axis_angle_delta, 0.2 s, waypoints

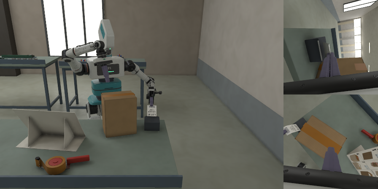R 564 -106 1144, 32 12 -94, 35 -94 0, 0. L 522 267 879, 90 -39 -21, 19 -8 98, 0. Base. Camera 2073 -450 1592, -87 35 -34, 37 93 1

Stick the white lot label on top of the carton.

right position: 0.0 0.0 0.0; gripper: 0.0
left position: 1.5 -1.8 9.8; rotation: -0.43 -0.43 -0.79 0.2; gripper: 0.0
base: 0.0 0.0 0.0
